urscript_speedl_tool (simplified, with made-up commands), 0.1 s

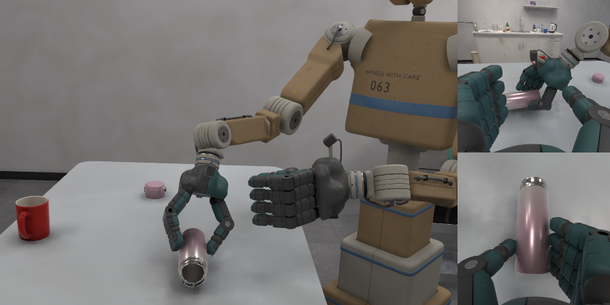R -67 494 1027, -13 81 -57, -98 -20 -6, 54, tips 0 -43 180, 43 37 183, 14 37 183, -14 37 183, -43 37 183. L 90 356 1008, -98 13 17, 16 -5 99, 103, tips 0 66 181, 43 -63 184, 14 -63 184, -14 -63 184, -43 -63 184. Camera 1353, 1 26 96, 100 -3 0

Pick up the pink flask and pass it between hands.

right: speedl(in_tool([0.068, -0.011, -0.121, -0.06, 0.72, 0.19]), a=5)
right: rq_move(191)
right: set_thumb([0.000, 0.000, 0.000])
right: set_index([0.000, 0.000, 0.000])
right: set_middle([0.000, 0.000, 0.000])
right: set_ring([0.000, 0.000, 0.000])
right: set_little([0.000, 0.000, 0.000])
left: speedl(in_tool([0.004, 0.015, -0.002, -0.04, -0.02, -0.32]), a=5)
left: rq_move(85)
left: set_thumb([0.000, 0.000, 0.000])
left: set_index([0.000, 0.000, 0.000])
left: set_middle([0.000, 0.000, 0.000])
left: set_ring([0.000, 0.000, 0.000])
left: set_little([0.000, 0.000, 0.000])
